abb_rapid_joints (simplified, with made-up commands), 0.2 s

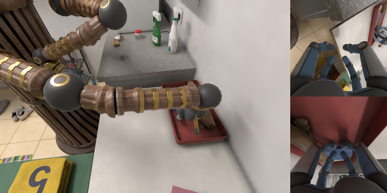R joints 9 80 -89 37 111 -80 -133, 856 7 851, -18 44 -88, -88 32 34, 26, tips 0 -23 179, 22 0 179, 0 23 179, -23 0 179. L joints -17 94 -121 144 59 -111 33, 337 -49 883, 67 6 -74, 47 74 48, 45, tips 0 33 179, 33 0 179, 0 -32 179, -32 0 179. Torso joints 266. Base. Camera 834 -444 1419, -26 62 -74, 94 33 -5
T_ROB_R: MoveAbsJ [9.4,79.6,-88.7,37.2,110.9,-80.3,-132.7], v10, fine, tool0;
T_ROB_R: g_MoveTo 25.9;
T_ROB_R: Set_thumb [0.0,-22.8,179.1];
T_ROB_R: Set_index [22.3,0.3,178.8];
T_ROB_R: Set_middle [-0.2,22.7,178.8];
T_ROB_R: Set_ring [-22.6,0.1,179.3];
T_ROB_L: MoveAbsJ [-16.7,94.2,-120.5,144.1,58.7,-110.7,33.5], v10, fine, tool0;
T_ROB_L: g_MoveTo 45.3;
T_ROB_L: Set_thumb [0.0,32.5,178.6];
T_ROB_L: Set_index [32.7,0.0,178.6];
T_ROB_L: Set_middle [0.0,-32.4,178.8];
T_ROB_L: Set_ring [-32.2,0.0,178.6];
Set_torso [266.3];
Set_base [0.0,0.0,0.0];

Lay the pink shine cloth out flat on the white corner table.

T_ROB_R: MoveAbsJ [9.6,80.2,-89.7,38.2,109.4,-80.0,-131.6], v40, fine, tool0;
T_ROB_R: g_MoveTo 26.0;
T_ROB_R: Set_thumb [0.0,-22.7,178.4];
T_ROB_R: Set_index [22.6,0.6,178.8];
T_ROB_R: Set_middle [-0.2,22.5,178.8];
T_ROB_R: Set_ring [-23.0,-0.1,179.0];
T_ROB_L: g_MoveTo 45.9;
T_ROB_L: Set_thumb [0.0,32.7,178.7];
T_ROB_L: Set_index [33.1,-0.1,178.8];
T_ROB_L: Set_middle [0.0,-32.8,178.9];
T_ROB_L: Set_ring [-32.5,0.0,178.8];
Set_base [0.1,0.1,0.0];
